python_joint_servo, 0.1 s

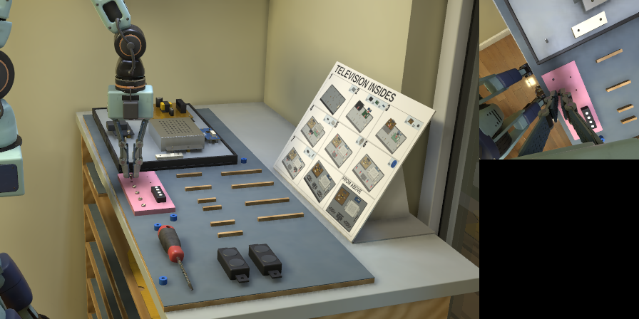R joints -29 15 -26 140 14 27 -89, 332 24 56, 0 0 -100, 98 -18 0, 8. Torso joints 397. Base. Camera 53 -1458 644, 32 88 -35, 95 -32 4
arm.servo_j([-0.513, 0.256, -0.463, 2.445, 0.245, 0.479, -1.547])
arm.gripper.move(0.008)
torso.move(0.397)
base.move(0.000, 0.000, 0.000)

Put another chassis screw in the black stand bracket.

arm.servo_j([-0.596, 0.163, -0.501, 2.411, 0.137, 0.593, -1.405])
arm.gripper.move(0.006)
